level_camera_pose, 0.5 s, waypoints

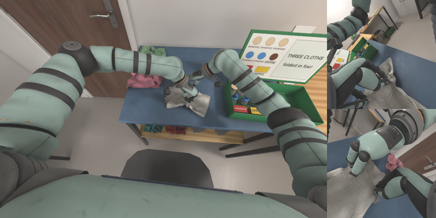R 132 463 370, 0 100 0, -98 0 22, 0, tips 13 32 105, 18 43 106, 3 40 104. L 116 465 291, 0 100 0, -97 0 23, 0, tips 12 -34 103, 18 -41 104, 2 -41 104. Base. Head 6 54. Camera 1340, -1 89 46, 100 1 0
R533616342500600500402500522000t500500500i500500500m500500500 L529616323500600500403500523000t500500500i500500500m500500500 B500500500 E500500

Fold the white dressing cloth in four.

R533602343500600500402500520000t503530484i498479489m502492495 L529602323500600500402500521000t504475487i498516492m502508495
